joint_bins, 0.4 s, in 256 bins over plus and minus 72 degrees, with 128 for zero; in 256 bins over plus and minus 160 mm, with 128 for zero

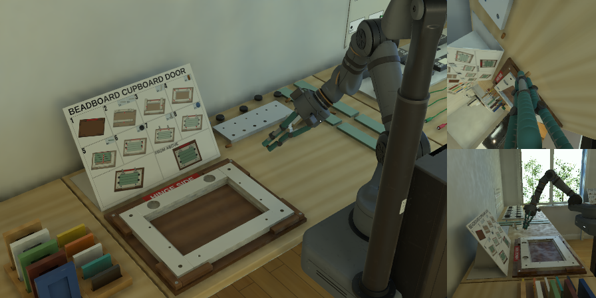R joints 62 -39 38 116 58 58 -95, 553 -88 855, 37 63 -68, 5 -75 -66, 12. Torso joints 666. Base. Camera -552 945 1906, 64 -50 -58, -62 -79 0

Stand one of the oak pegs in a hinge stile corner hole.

126 121 138 137 154 145 112 19 128 128 128 128
